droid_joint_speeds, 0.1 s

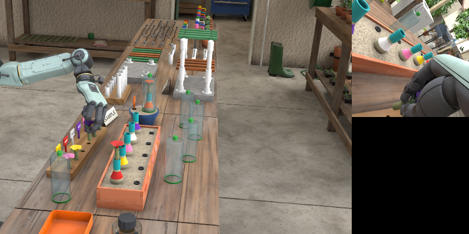R joints -20 12 93 -45 -90 40, 601 23 113, -11 -35 -93, 84 -53 10, 4, tips 20 44 149, 31 64 149, 8 69 150, -13 49 73. Torso joints 743. Base. Camera 1270 -1466 817, -22 90 -37, 97 25 5

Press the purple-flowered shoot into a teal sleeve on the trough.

[-0.16, 0.28, -0.11, 0.09, 0.14, -0.33, 1.00, 0.000, 0.000, 0.000, 0.000, 0.000, 0.000, 0.000, 0.000, 0.000, 0.000, 0.000, -0.010, 0.000, 0.000, 0.000, 0.00]
